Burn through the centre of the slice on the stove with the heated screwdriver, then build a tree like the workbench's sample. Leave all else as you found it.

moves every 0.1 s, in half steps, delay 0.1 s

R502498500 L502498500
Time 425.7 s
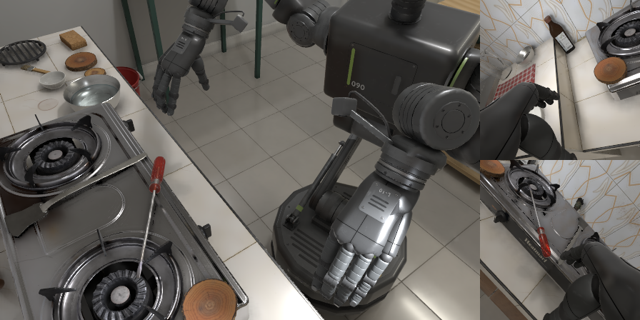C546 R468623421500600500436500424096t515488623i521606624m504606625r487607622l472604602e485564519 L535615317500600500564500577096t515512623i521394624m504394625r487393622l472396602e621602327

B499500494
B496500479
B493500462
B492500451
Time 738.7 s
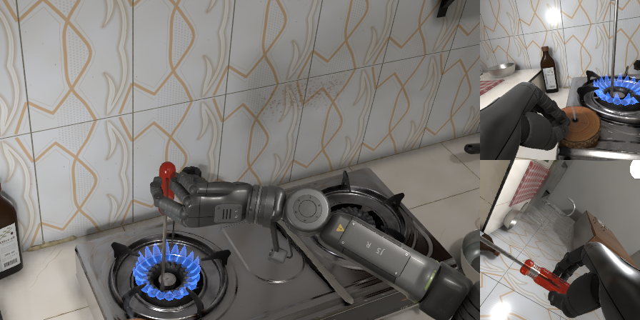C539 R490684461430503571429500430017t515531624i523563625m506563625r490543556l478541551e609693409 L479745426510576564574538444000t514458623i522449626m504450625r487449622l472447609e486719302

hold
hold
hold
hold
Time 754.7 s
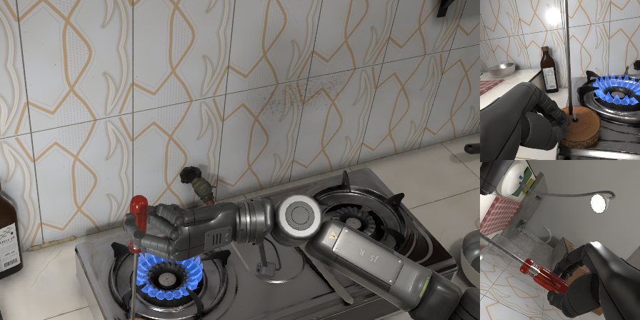C539 R482680435412503548452498412017t516531624i524563626m506563625r490543556l478541551e605694406 L479745426510576564574538444000t514458623i522449626m504450625r487449622l472447609e486719302

hold
R504498499
Rt501524491m499488495
hold
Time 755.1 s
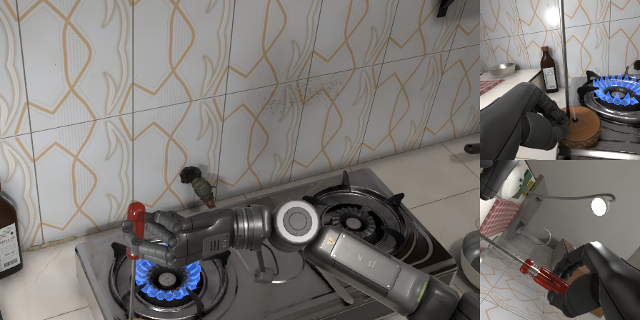C539 R481682434412503548452498412017t516531624i524563626m506563625r490543556l478541551e605696406 L479745426509576564574538444000t514458623i522449626m504450625r487449622l472447609e486719302

hold
hold
hold
R504496501
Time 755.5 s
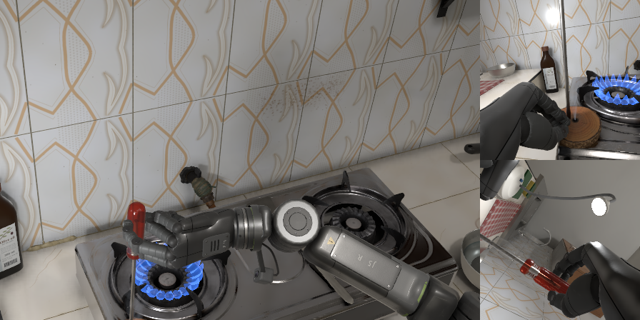C539 R481682434412503548452498412017t516531624i524563626m506563625r490543556l478541551e605696406 L479745426510576564574538444000t514458623i522449626m504450625r487449622l472447609e486719302

hold
hold
hold
R504498497504500497500
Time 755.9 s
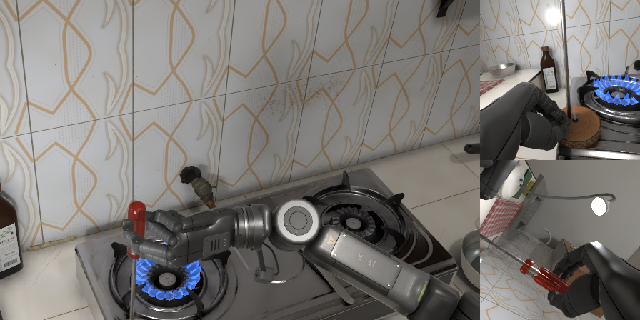C539 R482681434412503548452498412017t516531624i524563626m506563625r490543556l478541551e605696406 L479745426509576564574538444000t514458623i522449626m504450625r487449622l472447609e486719302

R504498497505500493500t500524491
hold
hold
hold
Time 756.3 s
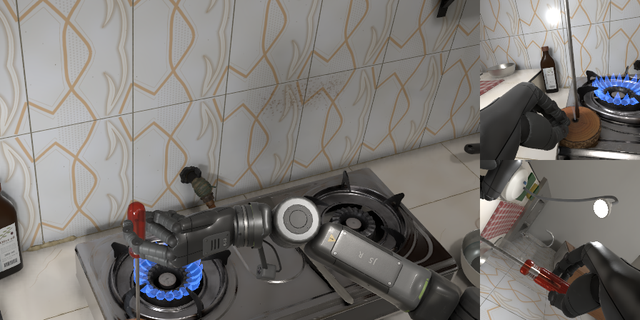C539 R482681434412505548452502412017t515531624i524563625m506563625r490543556l478541551e605694406 L479745426510576564574538444000t514458623i522449626m504450625r487449622l472447609e486719302

hold
hold
R502498498
hold
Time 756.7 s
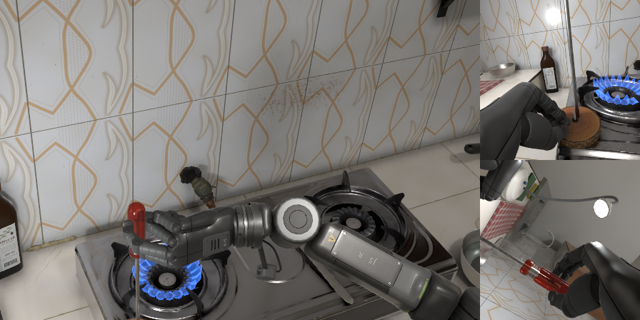C539 R482682434412505548452501412017t515531624i524563625m506563625r490543556l478541551e605694406 L479745426510576564574538444000t514458623i522449626m504450625r487449622l472447609e486719302

hold
hold
R500498498
R496500499
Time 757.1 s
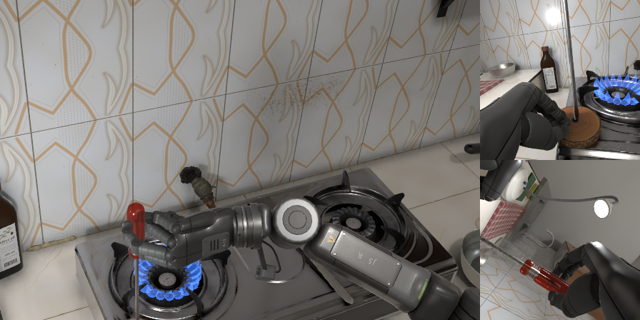C539 R481682434412505548452501412017t515531624i524563625m506563625r490543556l478541551e605694406 L479745426509576564574538444000t514458623i522449626m504450625r487449622l472447609e486719302

R496504499
R500508500
R504510499
R504508499
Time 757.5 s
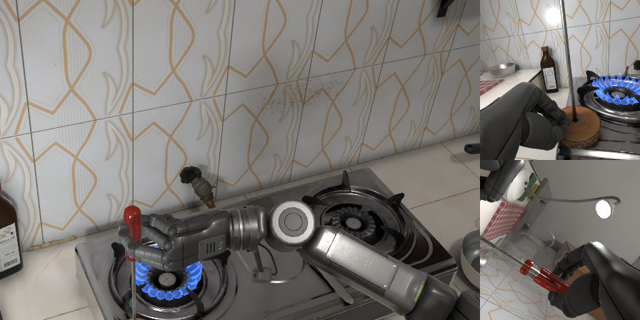C539 R480684434412505548452501412017t515531624i524563625m506563625r490543556l478541551e604695405 L479745426510576564574538444000t514458623i522449626m504450625r487449622l472447609e486719302

R504504499
hold
hold
hold
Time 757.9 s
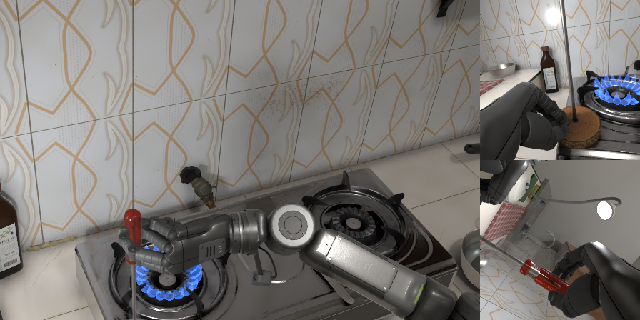C539 R480685434412505548452501412017t515531624i524563625m506563625r490543556l478541551e604696405 L479745426510576564574538444000t514458623i522449626m504450625r487449622l472447609e486719302

R504500499
R504504499
R504506499
R502506500
